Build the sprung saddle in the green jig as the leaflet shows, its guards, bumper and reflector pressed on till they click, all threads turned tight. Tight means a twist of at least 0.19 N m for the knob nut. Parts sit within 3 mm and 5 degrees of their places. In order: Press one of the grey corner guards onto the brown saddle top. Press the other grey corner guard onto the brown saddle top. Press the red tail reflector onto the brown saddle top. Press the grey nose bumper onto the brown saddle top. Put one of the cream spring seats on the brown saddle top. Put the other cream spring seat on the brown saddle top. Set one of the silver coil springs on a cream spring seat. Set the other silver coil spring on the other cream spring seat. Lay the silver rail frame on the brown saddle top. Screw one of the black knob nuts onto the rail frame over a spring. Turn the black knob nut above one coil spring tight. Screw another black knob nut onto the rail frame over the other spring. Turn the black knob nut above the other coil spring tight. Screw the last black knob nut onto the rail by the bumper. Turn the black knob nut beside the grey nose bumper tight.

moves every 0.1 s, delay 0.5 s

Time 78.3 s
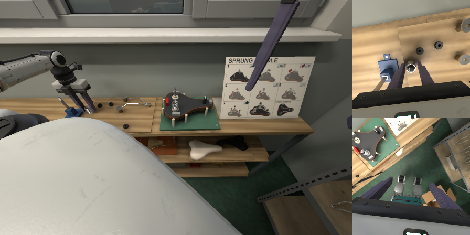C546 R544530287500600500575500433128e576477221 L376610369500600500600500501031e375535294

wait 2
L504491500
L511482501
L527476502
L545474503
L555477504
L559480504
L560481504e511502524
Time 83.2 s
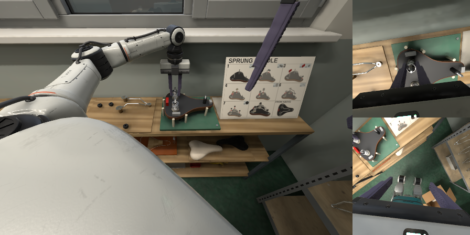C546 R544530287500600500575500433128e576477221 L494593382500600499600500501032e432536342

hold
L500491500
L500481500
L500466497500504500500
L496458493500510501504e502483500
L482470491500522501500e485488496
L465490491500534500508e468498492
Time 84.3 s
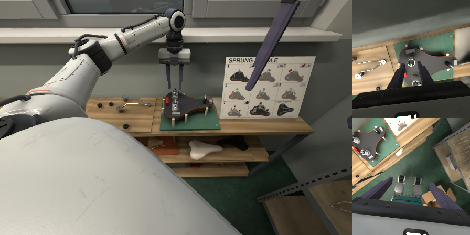C546 R544530287500600500575500434128e575477221 L491577380499600500599501483042e430530342

L446523504500535500500
L446523504500535500504
L448524503501534500500
L453523503501532500500
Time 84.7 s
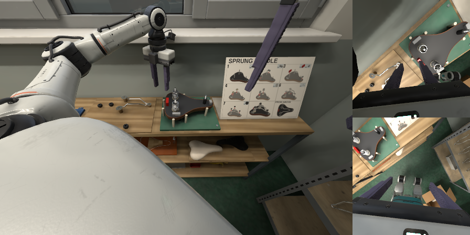C546 R544530287500600500575500433128e576477221 L471583379499600500579501438053e411533334

L467520502501526501500
L482515501501517501500
L493508501500508500500
L499503500500503500500
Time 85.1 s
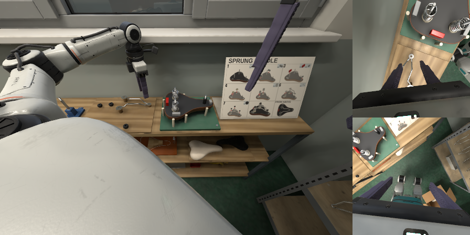C546 R544530287500600500575500433128e576477221 L447593381499600501536502407060e396534324

hold
L500500500
hold
hold
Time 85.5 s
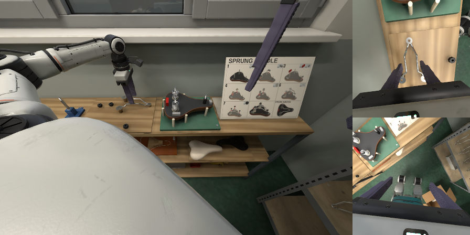C546 R544530287500600500575500433128e576477221 L435601382500600503503503400060e391534319

L501504500501499500500
L501509500
L500511500
L500510500
L500506500
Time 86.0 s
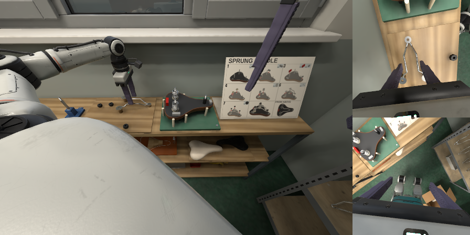C546 R544530287500600500575500433128e576477221 L435601382500600503501503400060e391534319

L500502500
hold
L500500500500500500460
L500500500500500500460
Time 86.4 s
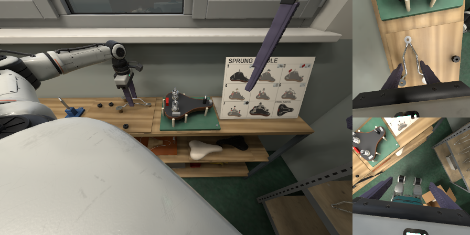C546 R544530287500600500575500433128e576477221 L435606382500600504502504400060e391534319

L500500500500500500460
L500500500500500500460
L500500500500500500490
L500500500500500500490
L500500500500500500490
hold
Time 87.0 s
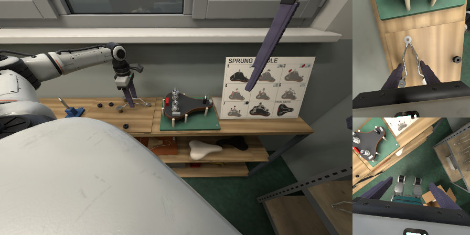C546 R544530287500600500575500433128e576477221 L435606382500600504502504400050e391534319

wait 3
L500491500
L500479500
L500462500
L500449498
L500450488
L501458475
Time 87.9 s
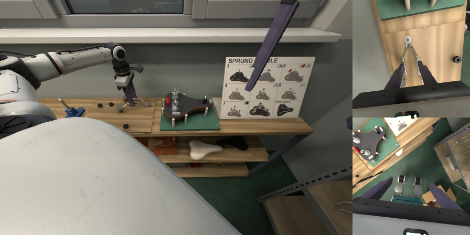C546 R544530287500600500575500433128e576477221 L435605382500600504502504400050e391534319

L501470458e485501483
L504481447e481503478
L518487451e491502490
L535489463e505500507
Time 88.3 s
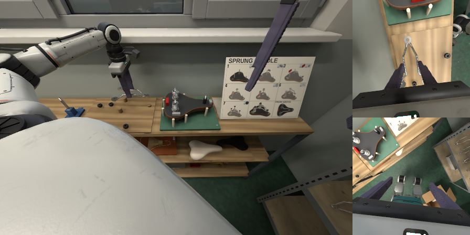C546 R544530287500600500575500433128e576477221 L435583378500600504502504400050e390533318

L549494485
L557498504
L561500513
L561500515
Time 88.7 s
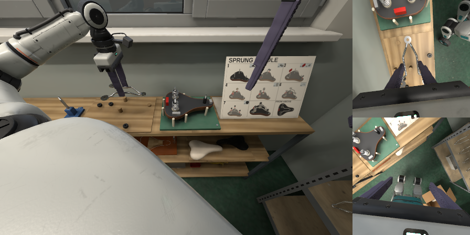C546 R544530287500600500575500434128e576477221 L441574358500600505502505400050e385534311

L561500515501500499500e548495531
L561500515
L560499516
L559501515
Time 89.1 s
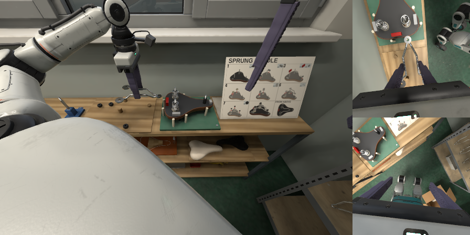C546 R544530287500600500575500433128e576477221 L462573358499600503502503400050e399532326

L558505515
L553509514
L535514509
L516516504
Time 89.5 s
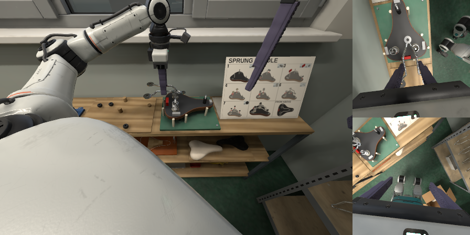C546 R544530287500600500575500433128e576477221 L489573365499600503502503400050e422530339

L505510502
L501503501
hold
hold
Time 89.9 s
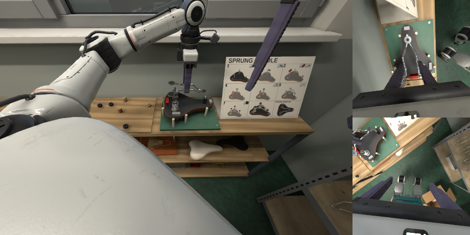C546 R544530287500600500575500433128e576477221 L511578370499600503502503400050e443531343

hold
hold
hold
L500502499501500500500
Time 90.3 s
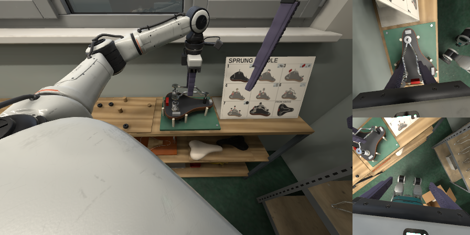C546 R544530287500600500575500433128e576477221 L512580371500600504502504400050e444532343

L499504497
L499505498
L500506499
L500509500e499501500
L500512500e498502500
L500510500e499501500
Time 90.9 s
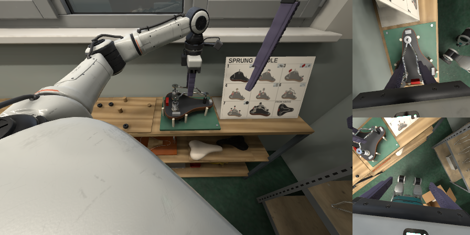C546 R544530287500600500575500433128e576477221 L512581370500600505502505400050e443532343

L499507500e498502500
L500502500
hold
hold
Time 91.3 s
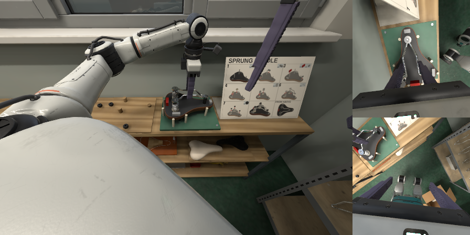C546 R544530287500600500575500433128e576477221 L512585370500600505502505400050e442534343

L500502500500500500512
hold
hold
hold
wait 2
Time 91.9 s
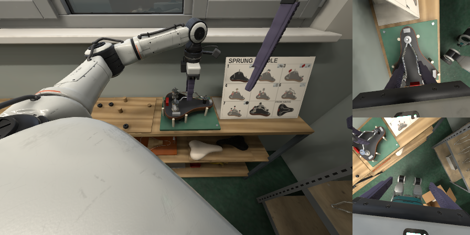C546 R544530287500600500575500433128e576477221 L512587370500600504502504400050e442534343

hold
hold
L500490500
L499478500500499500497
L494465497500494500500
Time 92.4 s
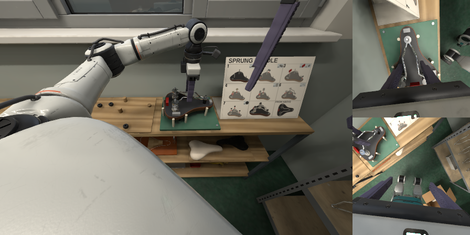C546 R544530287500600500575500433128e576477221 L512587370500600504502504400062e442534343

L485460494500488500500e491481498
L468480488499483500500e471491496
L452507481498480500491e452505492
L444522479498479500500e444511487
L444525479499480500496e443511481
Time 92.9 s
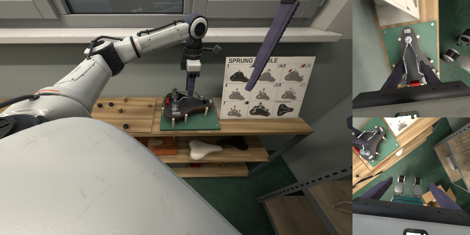C546 R544530287500600500575500433128e576477221 L511580370500600505504505400062e442531343

L446525479499481500500
L445526478498481500496
L445526479498481500500
L445525479498481500496
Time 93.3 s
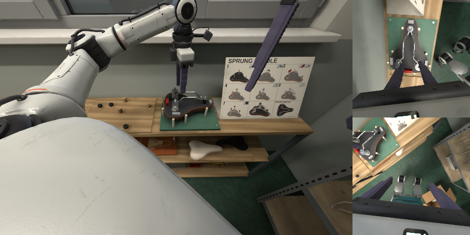C546 R544530287500600500575500434128e576477221 L492577363499600504535504406050e423531339

L445524479498481500500
L446524479499481500495
L448526480499481500500e465496449
L453526482499481500500e473497452
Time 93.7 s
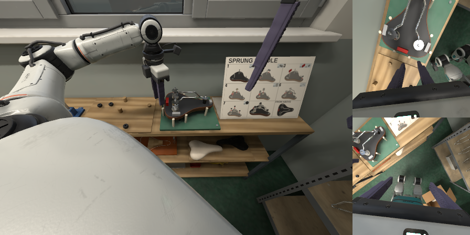C546 R544530287500600500575500433128e576477221 L467588353500600503561503421042e398534326

L469523488499485499500e484497467
L484519494499491500500e493500485
L494511498500496501500e498501496
L499504500500499500500e500499499
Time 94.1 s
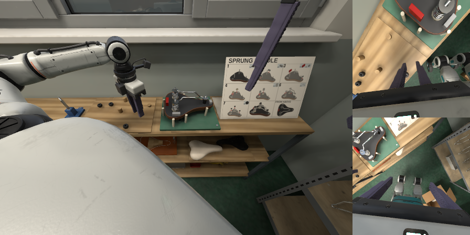C546 R544530287500600500575500433128e576477221 L446598345499600502579501439033e380532304

hold
hold
hold
hold
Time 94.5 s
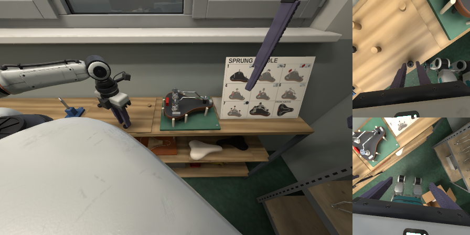C546 R544530287500600500575500434128e576477221 L434608341500600501590500456033e375532294

L500504501500499501500
L500508501
L500510501
L500509500
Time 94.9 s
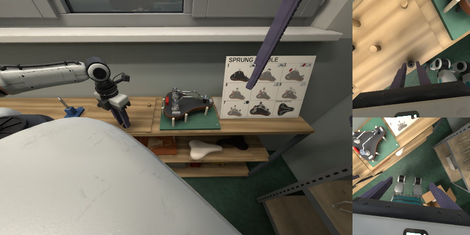C546 R544529287500600500575500433128e576477221 L434607341500600500590500456033e375531294

L500505500
hold
L500500500
L500500500500500500467
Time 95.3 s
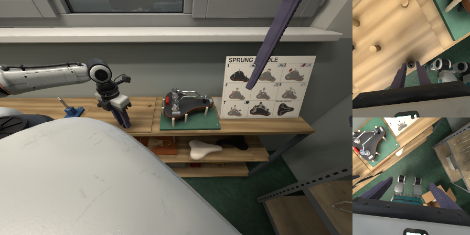C546 R544529287500600500575500433128e576477221 L434609341500600500590501457033e376531295

hold
hold
hold
hold
hold
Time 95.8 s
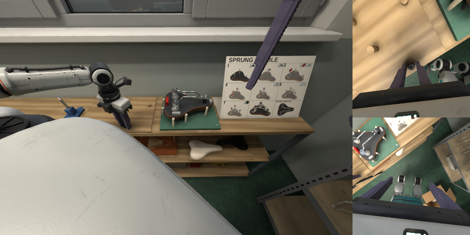C546 R544529287500600500575500433128e576477221 L434611341499600500590501457033e376530296

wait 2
L503491500500496500500
L508481502500491500500
L523473507500485500500
L538469511499481500500
L547469514499480500500
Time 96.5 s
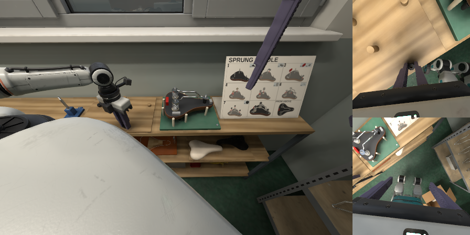C546 R544529287500600500575500433128e576477221 L434611341499600500591501457022e376530296

L551471515500479500500
L552472515501479500500
L553472515501479500500e544499543
Re502497500 L553471515500479500500e548494538
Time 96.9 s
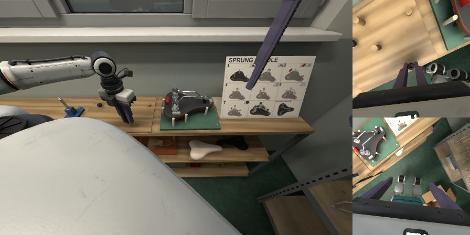C546 R544529287500600500575500433128e576477221 L444600344500600500597500477022e380532305

L553472515500479499500e550493533
L552475515501478499500e550492527
L548481514501478500500
L534496510501482500500
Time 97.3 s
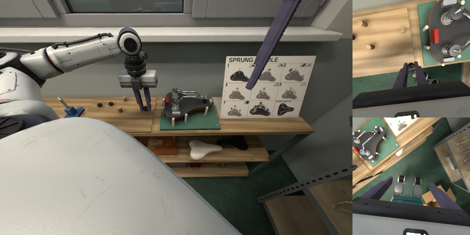C546 R544530287500600500575500434128e576477221 L467587351499600500600501509022e398534326

L518509505501487499500
L506509502501493499500
hold
hold
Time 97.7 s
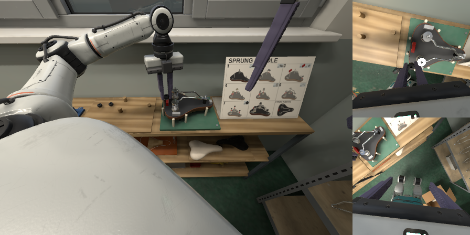C546 R544530287500600500575500433128e576477221 L490576357499600499591501541022e421530339

hold
hold
hold
hold
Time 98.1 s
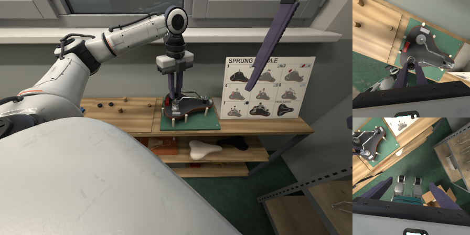C546 R544530287500600500575500433128e576477221 L495579358499600500585500553022e425531340

L500502500500499500500
L500503499
L500504499500499499500
L500505500
L500506500
L500506500
L500506500
